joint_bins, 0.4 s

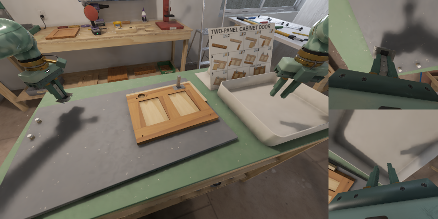R joints 121 62 -102 84 138 -118 80, 537 -426 134, 0 0 -100, -32 -95 0, 24. L joints 112 56 -97 74 132 -113 -45, 573 429 100, 0 0 -100, -99 16 0, 15. Torso joints 244. Base. Head 0 47. Camera 187 0 418, 69 0 -73, 0 -100 0

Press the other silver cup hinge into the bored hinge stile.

129 128 128 128 129 127 129 57 124 84 133 131 131 130 98 0 127 128 128 128 128 128
